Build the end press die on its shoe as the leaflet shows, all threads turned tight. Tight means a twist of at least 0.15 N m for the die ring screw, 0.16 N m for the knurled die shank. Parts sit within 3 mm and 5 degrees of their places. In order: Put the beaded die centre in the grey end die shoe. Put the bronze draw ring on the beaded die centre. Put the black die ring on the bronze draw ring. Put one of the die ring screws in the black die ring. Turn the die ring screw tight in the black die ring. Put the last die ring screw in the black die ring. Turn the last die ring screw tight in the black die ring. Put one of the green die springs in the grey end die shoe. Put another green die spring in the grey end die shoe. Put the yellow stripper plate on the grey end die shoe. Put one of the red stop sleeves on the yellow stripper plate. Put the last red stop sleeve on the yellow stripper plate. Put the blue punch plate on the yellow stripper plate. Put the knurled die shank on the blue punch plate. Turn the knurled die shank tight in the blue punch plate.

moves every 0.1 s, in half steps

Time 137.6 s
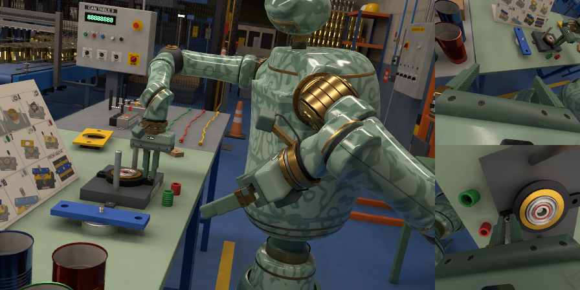C515 R466607544501600500401501514011e466532614 L508566421434559546548486587110e603566425

R498498499500608500500
R498498499500608500500
R497498498499608502500
R497498498499608502500
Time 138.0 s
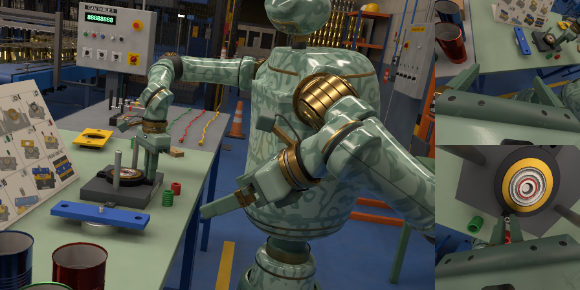C515 R466607544501600500450500587011e466537615 L508566421434559546548486587110e603566425

R497498498499608502500
R497498498499610502500
R496498500499608502500
R496498500500608500500
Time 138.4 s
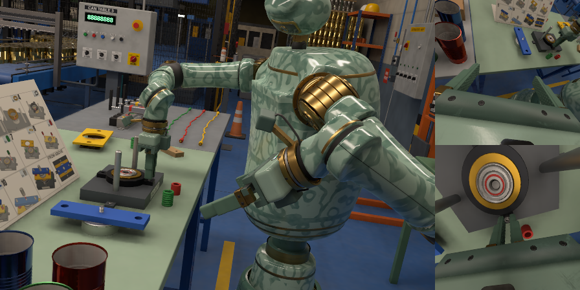C515 R466607544501600500528500596011e467544616 L508566421434559546548486587110e603566425

R497498501500608500500
R497498501501608503500
R497498501501608503500
R498498499500608500500
